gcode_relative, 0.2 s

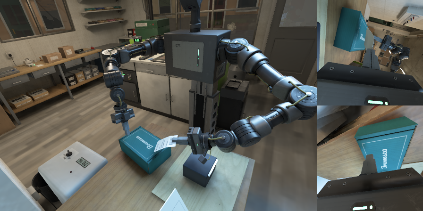R 613 -51 950, 14 29 -94, -99 6 -13, 0. L 538 210 985, 32 -91 -26, 8 -24 97, 0. Base. Camera 959 545 1500, -61 -60 -52, -67 74 -8

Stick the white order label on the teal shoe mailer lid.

T2 G91 G1 X2.6 Y-39.8 Z-0.4 A0.1 B0.2 C8.2 S0.0
